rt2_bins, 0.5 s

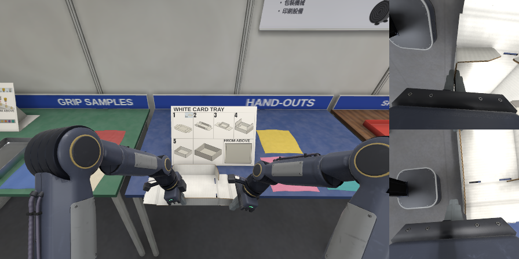R 444 -151 835, 0 38 -93, 100 0 0, 0. L 470 46 834, 0 -34 -94, 100 0 0, 2. Base. Camera 60 -1 1511, 80 0 -61, 0 -100 0

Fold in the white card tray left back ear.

0 131 129 127 128 128 128 255 128 128 128 128 128 128 255 128 128 128
